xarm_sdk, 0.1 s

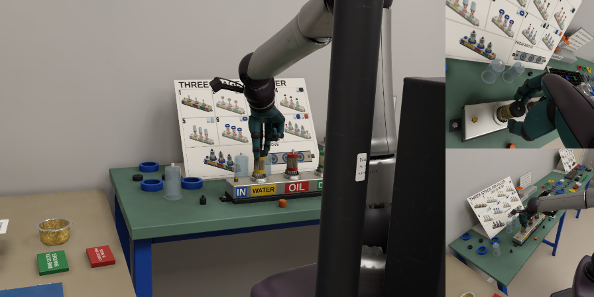R 531 -59 118, -2 1 -100, 73 -69 -2, 34, tips 15 22 124, 24 71 126, 6 71 125, -10 40 66, -21 39 60. Base. Camera -508 519 409, 88 -41 -23, -41 -91 2
arm.set_servo_cartesian([530.8, -59.0, 118.1, -179.1, 0.4, 46.7])
arm.set_gripper_position(301)
arm.move_thumb(15.4, 22.3, 124.4)
arm.move_index(23.5, 71.5, 125.7)
arm.move_middle(6.1, 71.1, 124.9)
arm.move_ring(-10.1, 40.4, 65.6)
arm.move_little(-21.1, 39.2, 59.6)
base.move(0.0, 0.0, 0.0)

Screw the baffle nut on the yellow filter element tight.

arm.set_servo_cartesian([530.5, -59.9, 119.7, -179.9, 0.1, 71.5])
arm.set_gripper_position(303)
arm.move_thumb(15.3, 22.5, 124.4)
arm.move_index(22.9, 71.2, 125.7)
arm.move_middle(6.1, 70.9, 124.9)
arm.move_ring(-10.2, 39.8, 65.8)
arm.move_little(-20.7, 39.3, 59.9)
base.move(0.1, -0.2, 0.0)
